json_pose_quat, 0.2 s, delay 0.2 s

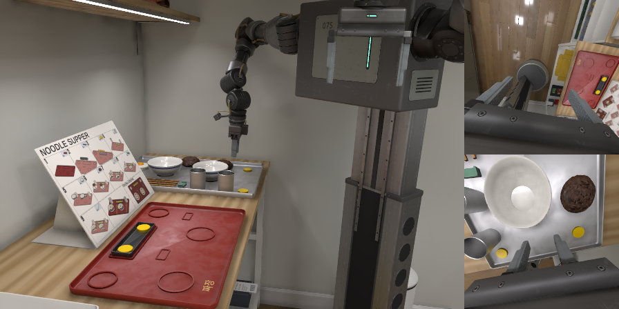R 91 -536 919, 0 -7 -100, -69 -72 5, 48. L 359 236 1274, 0 0 -100, 66 -75 0, 110. Base. Camera 979 697 1324, -56 -79 -26, -82 57 2
{"right": {"position": [0.091, -0.536, 0.919], "rotation": [0.030, 0.928, -0.372, 0.014], "gripper": 0.048}, "left": {"position": [0.359, 0.236, 1.274], "rotation": [0.001, 0.935, 0.354, -0.001], "gripper": 0.110}, "base": [0.000, 0.000, 0.000]}

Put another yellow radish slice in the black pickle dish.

{"right": {"position": [0.005, -0.579, 0.894], "rotation": [0.007, 0.926, -0.377, 0.005]}, "left": {"position": [0.359, 0.237, 1.274]}}
